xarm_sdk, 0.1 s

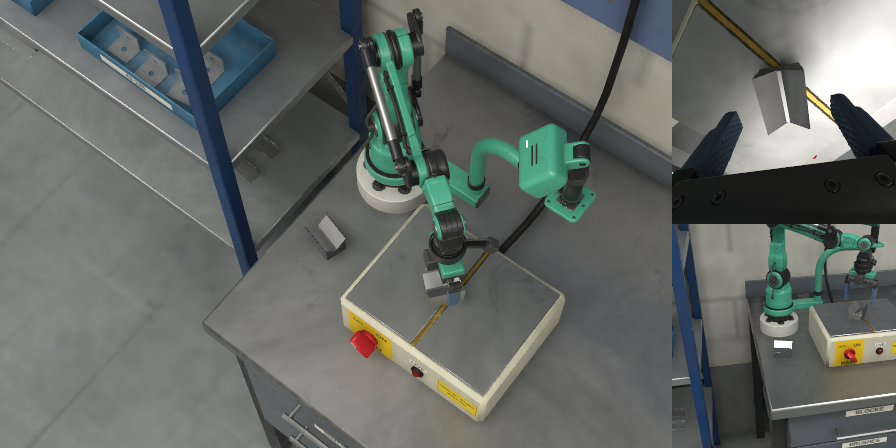R 173 235 181, 0 0 -100, 62 78 0, 76. Camera 815 643 1828, -33 -33 -89, -63 78 -6
arm.set_servo_cartesian([173.0, 235.3, 180.7, -180.0, -0.1, 141.6])
arm.set_gripper_position(850)

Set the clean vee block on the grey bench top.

arm.set_servo_cartesian([174.0, 234.3, 157.7, -180.0, -0.1, 141.1])
